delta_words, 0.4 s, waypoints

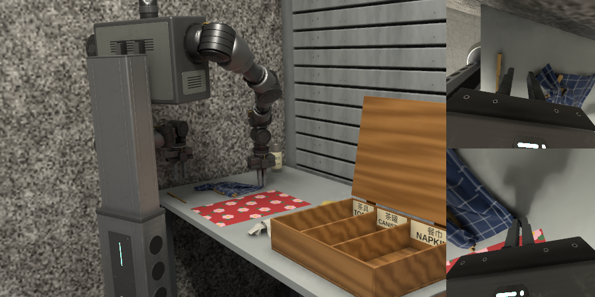R 132 610 2136, -1 100 5, 94 -1 33, 7. L -215 565 2149, -1 100 2, 86 0 51, 28. Base. Camera 639, -1 21 98, 100 6 0

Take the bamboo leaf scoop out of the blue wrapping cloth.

R right 0 open 1 L right 75 up 24 away 16 tipaway 1 cw 1 B500500500
